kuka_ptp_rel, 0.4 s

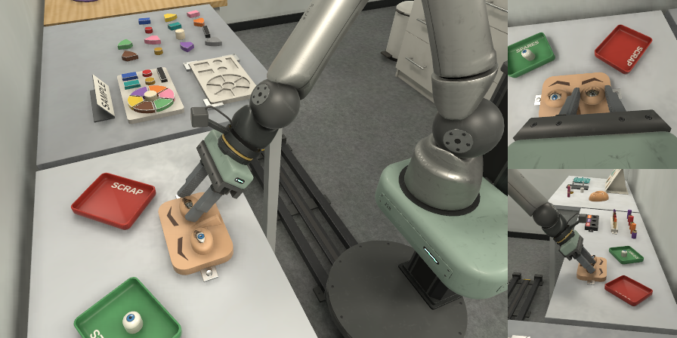R joints -120 -22 -121 128 -112 12 -83, 566 -59 38, 69 0 -73, 0 -100 0, 47. Torso joints 344. Camera 619 379 513, -27 -68 -68, -93 37 0

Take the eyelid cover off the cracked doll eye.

PTP_REL {A1 -3.18, A2 5.18, A3 -5.20, A4 -0.69, A5 9.27, A6 -5.35, A7 -6.82}
GRIP(35.0)
